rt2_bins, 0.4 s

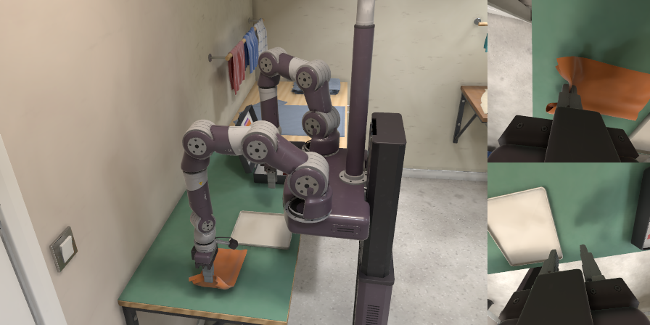R 256 -283 140, 0 0 -100, 4 -100 0, 43. L 377 207 56, 0 3 -100, 4 -100 -3, 3. Base. Camera -45 1204 1040, 24 -85 -47, -97 -24 -6

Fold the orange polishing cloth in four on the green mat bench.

0 128 128 128 128 128 128 138 128 111 148 145 128 128 241 128 128 128
